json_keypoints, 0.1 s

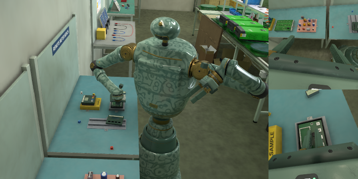R 58 -331 789, -61 -37 -70, -52 85 0, 10. L 408 303 1201, 51 -53 -67, -85 -44 -30, 110. Base. Camera 1434 589 1774, -77 -44 -47, -52 85 5
{"right": {"points": [131.6, -286.2, 873.2, 66.3, -343.6, 789.2, 50.5, -317.8, 789.3]}, "left": {"points": [346.2, 367.0, 1281.1, 352.8, 274.1, 1181.3, 462.9, 331.5, 1219.8]}, "base": [0.0, 0.0, 0.000]}

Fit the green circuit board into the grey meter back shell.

{"right": {"points": [131.7, -286.2, 867.1, 65.8, -342.4, 783.0, 51.4, -318.9, 783.0]}, "left": {"points": [346.1, 367.0, 1281.1, 352.6, 274.1, 1181.4, 462.8, 331.5, 1219.9]}, "base": [0.2, 0.1, 0.000]}
